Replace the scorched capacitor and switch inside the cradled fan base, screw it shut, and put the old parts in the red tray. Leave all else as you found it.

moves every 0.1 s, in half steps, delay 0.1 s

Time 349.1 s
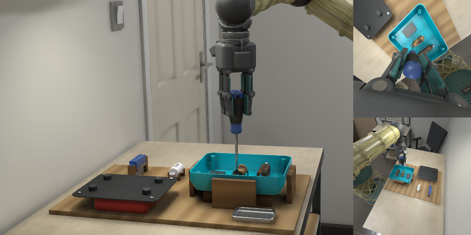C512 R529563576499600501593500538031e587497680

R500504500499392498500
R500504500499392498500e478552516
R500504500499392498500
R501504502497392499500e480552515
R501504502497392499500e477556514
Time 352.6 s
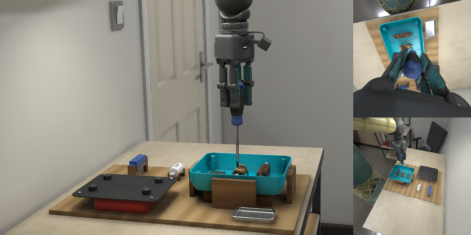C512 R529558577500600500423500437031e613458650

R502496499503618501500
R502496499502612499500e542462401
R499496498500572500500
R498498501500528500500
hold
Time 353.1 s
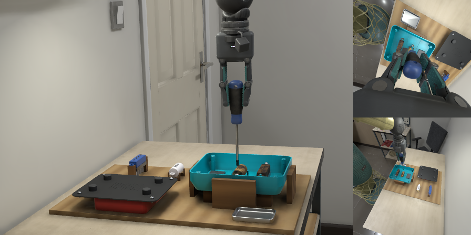C512 R529557576500600500402500520031e624448627

hold
R500508500
R499516503
R499520503
R500518500
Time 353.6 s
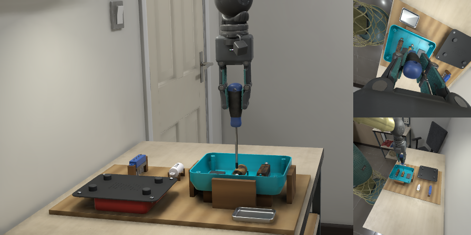C512 R529560577500600500402500521031e623448626

R502516499
R500512500
R500508500
R500506500500492500500e494506513
R500506500500450500500e480516548
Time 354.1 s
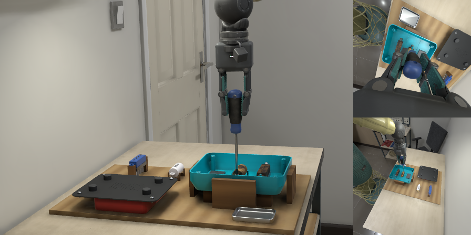C512 R529563577500600500402500520031e622449626

R500506500500404500500e462530586
R498506501499384498500e453542603
R498506501499380498500
R497504499500380500500e450556594
R499504498500380500500
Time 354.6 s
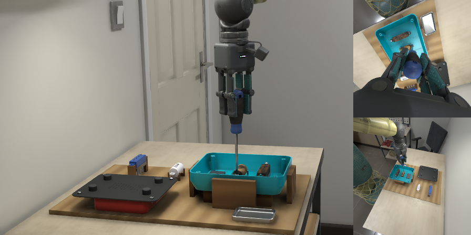C512 R529563577500600500418500443031e614456645

R499504498499382498500e451562583
R500504500497382499500
R500504500497380499500e455566569
R499504498497380499500e457568562
R499504498497382499500e459568555
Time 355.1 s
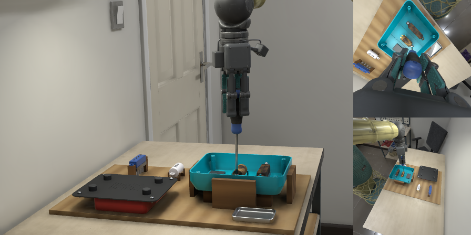C512 R528563577499600501526501403031e601472665

R500504500497386499500e462566550
R502504499497386499500
R502504499497386499500e465562541
R500504500497388499500
R500504500497386499500e466564532
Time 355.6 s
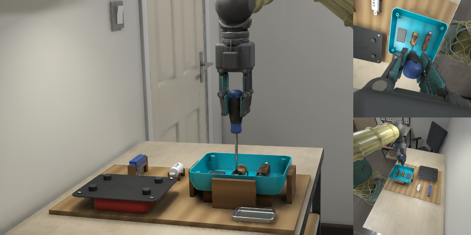C512 R529563577499600501597501476031e592487676

R500504500499386498500
R500504500499390498500e471558522
R499504498499392498500
R500504500499392498500e474554517
R502504499500392500500
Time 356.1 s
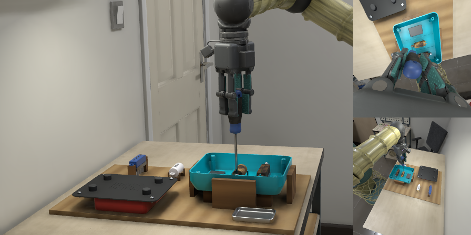C512 R528563577499600501570500572031e585502682

R500504500499394498500e477552514
R500504500499392498500
R500504500499392498500e476554512
R500504500499398498500
R500504500499432498500
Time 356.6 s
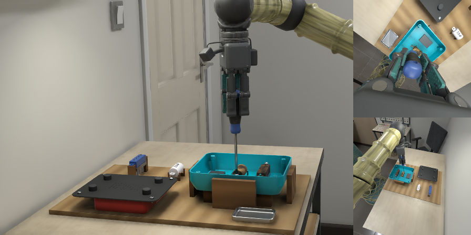C512 R528563577499600501477499597031e579514685

R500504500
R500504500500496500500
hold
R500502500
R500492500
R500482500500506500500e501496497
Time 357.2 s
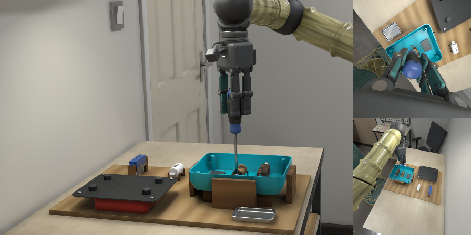C512 R528563577500600500457500590031e577518686

R499480498500542500500e507482496
R501490497500584500500e515464495
R501496497500602500500e521454493
R502498499500606500500
R500496500500606500500e522454491
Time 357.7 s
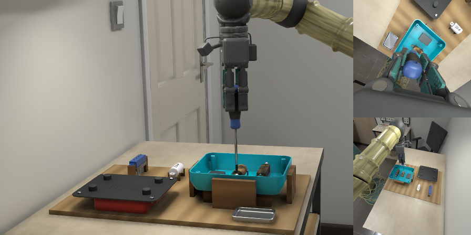C512 R528560577500600500507500600031e580511685

R500494500500606500500
R500496500500608500500e524454488
R502496499500608500500
R501498497500606500500e526452483
R501496497500610500500
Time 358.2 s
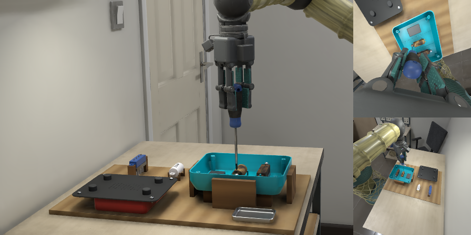C512 R528560577500600500589500547031e587498681

R500496500500612500500e530446476
R500496500500614500500
R500498500500614500500e533446471
R501496497500612500500
R502496499500612500500e536444463
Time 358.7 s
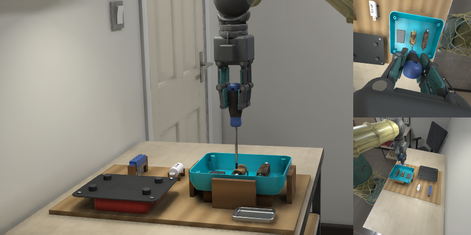C512 R528559577500600500584500446031e595483674

R500494500500614500500
R500496500500616500500e540442449
R500496500500618500500
R502496499500618500500e543442438
R502496499500618500500
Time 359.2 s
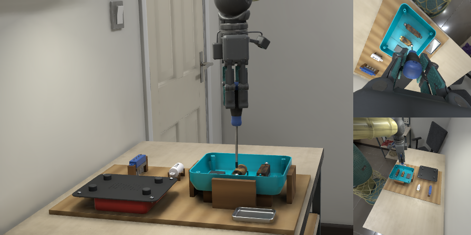C512 R529559577500600500492500400031e606467661

R500496500500618500500e544446423
R499496498502620499500
R499496498502618499500e547452409
R502496499501616502500
R501496502501614502500e545464404
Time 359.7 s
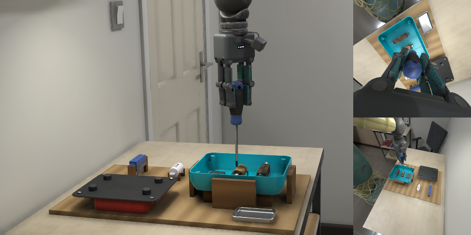C512 R529558576500600500407500464031e618453639

R500496500500578500500
R499498498500530500500
hold
R501500502
hold
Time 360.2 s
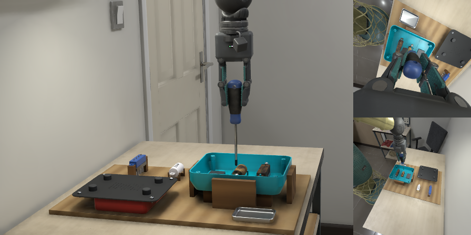C512 R529557577500600500402500521031e625448625

hold
R500508500
R502516499
R502520499
R500518500
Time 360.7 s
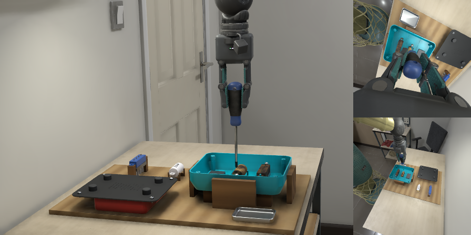C512 R529559577500600500402500520031e624448625

R500514500
R500512500
R500508500
R500506500500492500500
R500506500502452499500e477516547
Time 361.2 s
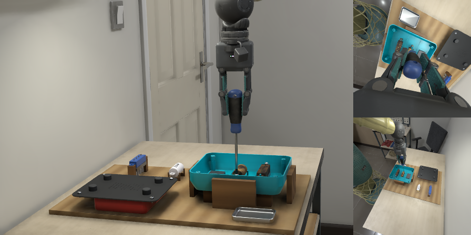C512 R529563577500600500402500520031e623448625

R500506500502408499500
R498506501499384498500e451542604
R498506501497380497500
R499504498499380498500e450554600
R499504498500382500500
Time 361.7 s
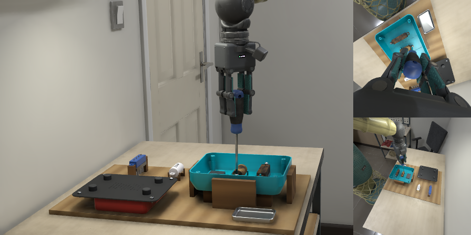C512 R529563577499600501412500453031e614456644

R500504500497382499500e453560582
R500504500497380499500e452566580
R500504500497382499500
R499504498497382499500e458566564
R499504498497382499500
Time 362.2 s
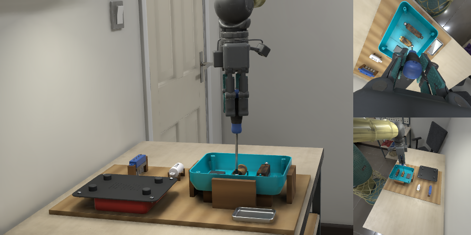C512 R528563577500600501514501401031e602471664

R500504500497384499500e460568553
R500504500497386499500
R500504500497388499500e463566541
R499504498497388499500
R499504498497388499500e468562531
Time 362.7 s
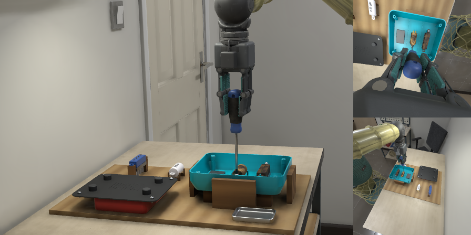C512 R528563577499600501590501456031e592487676

R499504498497388499500
R500504500499390498500e472556524
R500504500500390500500
R500504500498392501500e475554519
R500504500498394501500
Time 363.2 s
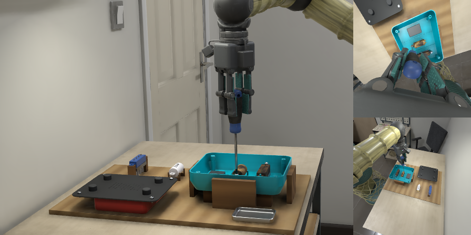C512 R528563577500600501576500565031e585501682

R499504498499394498500e475552514
R499504498500392500500
R500504500499392498500e478552511
R500504500497396499500
R500504500497432499500
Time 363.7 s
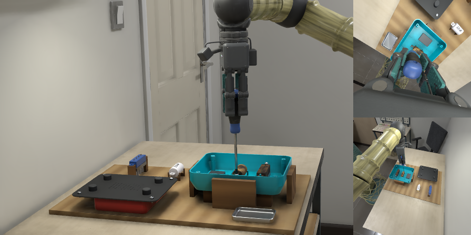C512 R528563577499600501486499599031e579514685

hold
R501504497500496500500
hold
hold
R500494500e498504501
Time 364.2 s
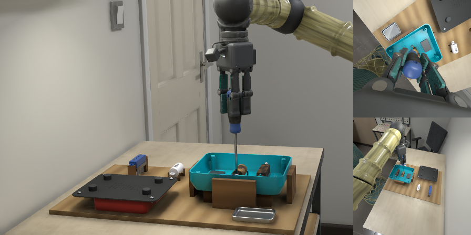C512 R528563577499600500457499590031e578517686

R500482500500506500500e499498498
R499480498500542500500e509478495
R501490497500584500500e517460493
R501496497500602500500e521454493
R502496499500606500500
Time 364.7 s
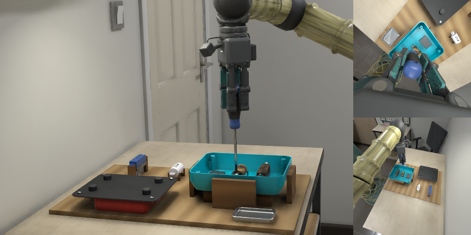C512 R528560577500600500487500599031e579513685

R502496499499608498500e524452490
R502496499500608500500e522456489
R500498500500608500500
R500496500500606500500e527450485
R501496497500606500500
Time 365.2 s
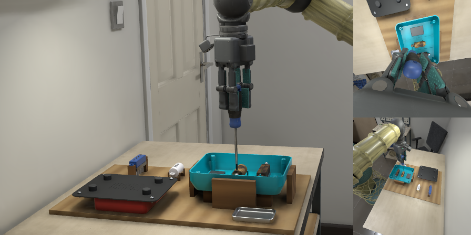C512 R528560577500600500578500563031e586500682

R501496497500610500500e529448478
R500496500500612500500
R501496502500612500500e531448473
R502496499500614500500
R501498497500614500500e535444464
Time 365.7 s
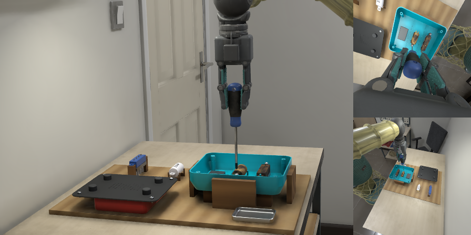C512 R528559577500600500594500466031e594486676

R501496497500612500500
R500496500500614500500e538442454
R500494500500616500500
R500496500500618500500e542442442
R502496499500620500500
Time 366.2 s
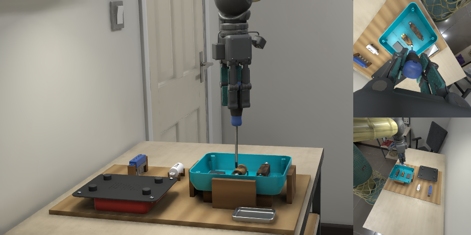C512 R529559577500600500514500401031e604469664

R502496499500618500500e544444429
R502494499500616500500
R500496500500618500500e544450414
R500496500500618500500
R500496500500616500500e545460404
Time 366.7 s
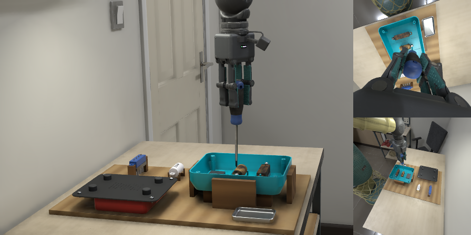C512 R529558577500600500417500445031e617454644

R500496500500614500500
R500498500502580499500e527478428
hold
R500500500500504500500
R501500502
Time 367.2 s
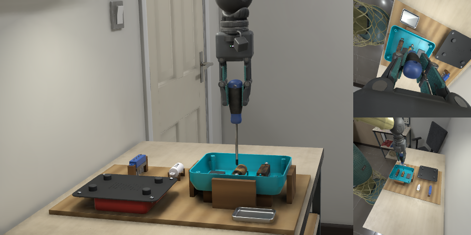C512 R529557576500600501402500520031e625447624

hold
hold
R499508498
R499516498
R499518498
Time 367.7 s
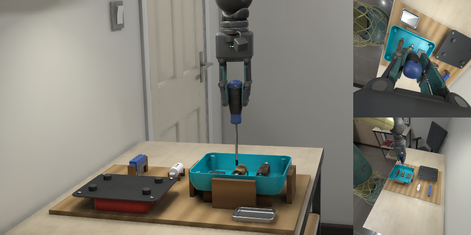C512 R529558576500600500402500520031e625447624

R500518500
R500516500
R500512500
R500508500
R502506499500492500500
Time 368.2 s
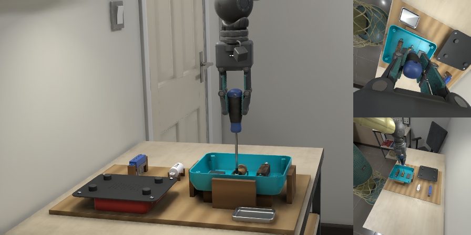C512 R529563576500600500402500520031e623448623

R502506499500452500500e480514548
R500506500499406498500
R499506503499384498500e453542608
R499506503499382498500
R499504498500380500500e452552598
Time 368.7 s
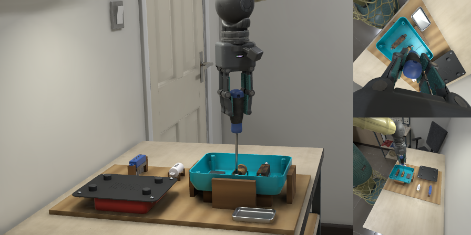C512 R529563576500600501403500474031e617453638

R499504498500380500500
R498504501497380499500e450562585
R498504501497382499500e453566582
R500504500497380499500
R499504498497380499500e456568567
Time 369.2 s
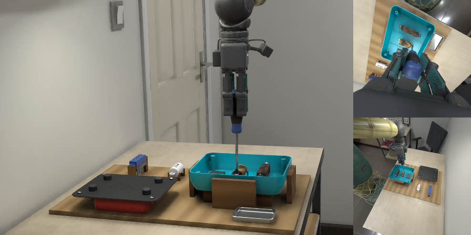C512 R529563576500600501491501400031e605467660

R499504498497384499500
R498504501496386499500e461566557
R500504500496386499500e460568553
R500504500497386499500
R499504498497386499500e465564536
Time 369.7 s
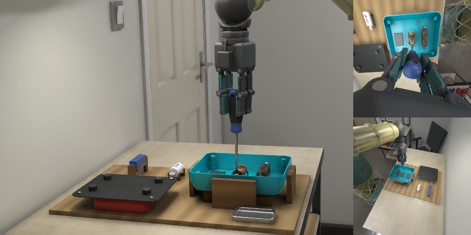C512 R529563577499600501578501438031e594483674

R499504498497386499500
R498504501499388498500e469560527
R498504501500390500500
R500504500498390501500e473556521
R500504500498390501500e473558521
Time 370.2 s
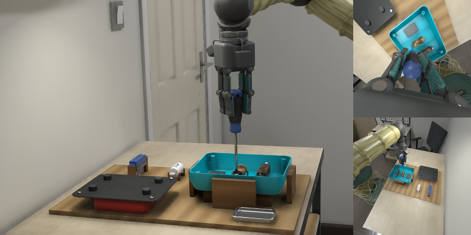C512 R528563577500600501588500547031e586498681

R500504500497392499500
R497504499499392498500e475552514
R499504498500392500500
R500504500498392501500e478550511
R500504500498398501500
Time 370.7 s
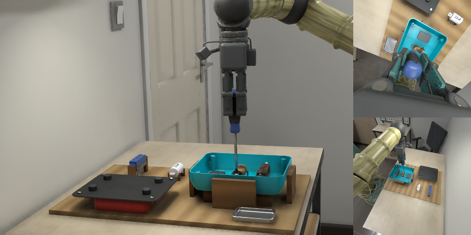C512 R528563577500600501516499599031e580511684

R498504501497432499500e487534506
hold
R499504498500496500500
hold
hold
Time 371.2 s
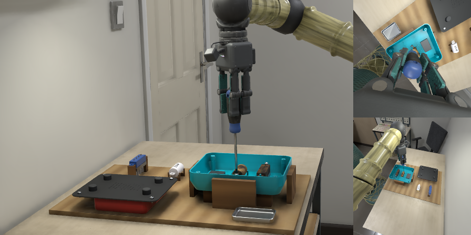C512 R528563577500600500458500591031e577517685

R500494500
R500482500498504501500
R500480500500540500500e510478497
R501488497500584500500e515464493
R501496497500604500500e519458494
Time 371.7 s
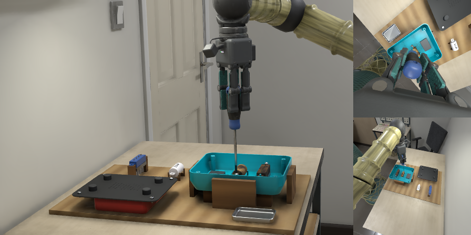C512 R528560577500600500469500595031e579514685

R502496499500606500500
R502496499500606500500e524452490
R500496500500606500500
R499498498500608500500e525454486
R502496499500608500500
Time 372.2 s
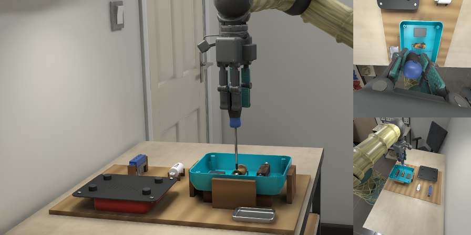C512 R528560577500600500563500578031e585502683

R502498499500608500500e525450481
R501496497500608500500
R499496498500612500500e529446474
R500496500500614500500
R500496500500612500500e534446468
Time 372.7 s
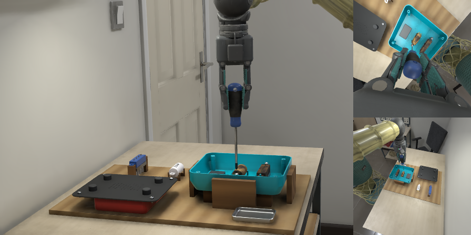C512 R528559577500600500599500486031e592488677

R502496499500612500500
R502496499500612500500e538444461
R502496499500614500500
R500496500500616500500e540442447
R499496498500618500500
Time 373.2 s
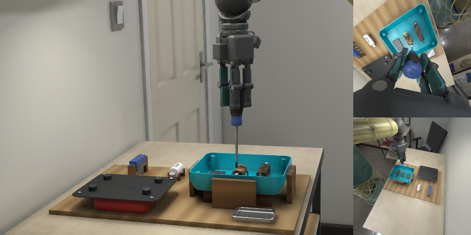C512 R529559577500600500545500411031e602472666

R500496500500618500500e544442435
R502496499500618500500
R502496499500618500500e546446420
R502496499500618500500e545452416
R500496500500616500500
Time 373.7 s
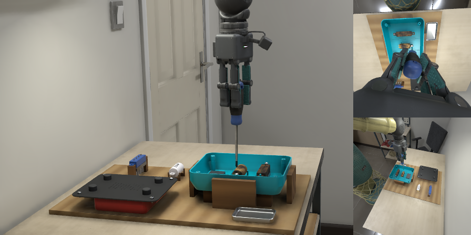C512 R529558576500600500431500427031e614457647

R500496500500618500500e545460399
R499496498502614499500e543466398
R500496500503578501500
R500498500501532502500
hold
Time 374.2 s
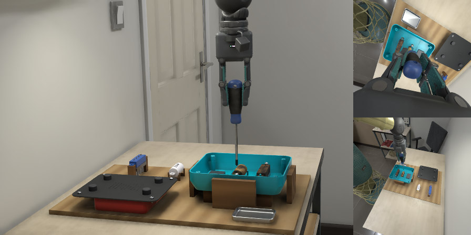C512 R529557576500600500401500514031e625447623

hold
hold
hold
R500506500
R501514502
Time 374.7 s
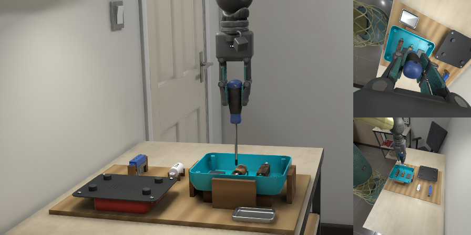C512 R529557576499600500402499521031e626447622

R500518500
R500518500e489506504
R500516500
R500514500
R500510500
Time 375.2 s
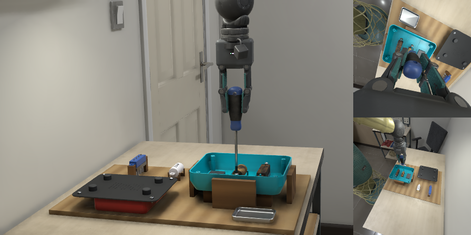C512 R529562577499600500402499520031e624448623

R499506498500492500500
R500506500502450499500
R500506500500406500500e462526586
R498506501499386498500
R498506501499382498500e448548607
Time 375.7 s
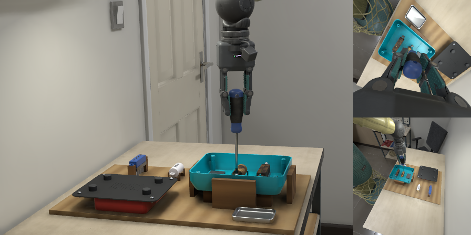C512 R529563576499600501401499485031e620450631

R499504498499380498500
R499504498499380498500e450558594
R500504500497382499500
R500504500497380499500e455564582
R500504500497380499500
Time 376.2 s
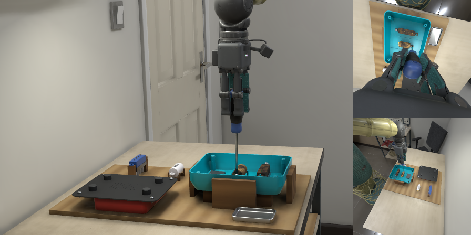C512 R528563576500600501470501405031e607463655

R499504498497380499500e456566567
R499504498498382501500
R500504500498386501500e460564553
R500504500497386499500
R500504500499386498500e462564539
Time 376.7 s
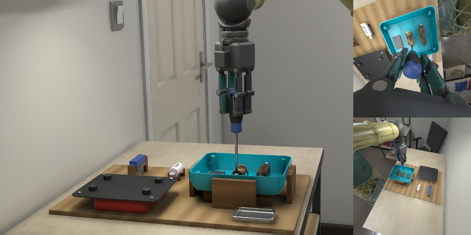C512 R529563577499600501572501430031e597480671

R499504498500386500500
R499504498500386500500e468560531
R500504500499388498500
R500504500499390498500e470558524
R500504500498392501500
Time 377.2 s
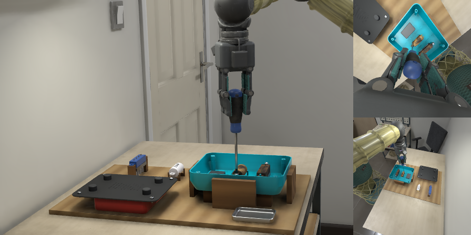C512 R528563577500600501596500528031e588495680

R500504500498392501500e475554519
R499504498500392500500
R497504499500392500500e475552512
R497504499500392500500
R498502501500390500500e476552512
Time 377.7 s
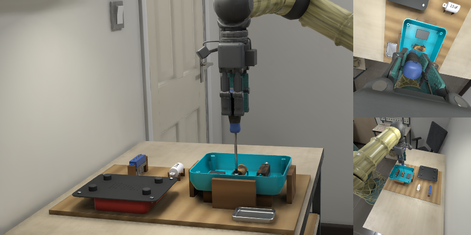C512 R528563577500600501537500593031e581508684

R500502500498396501500
R500502500500434500500
R500502500500474500500
hold
hold
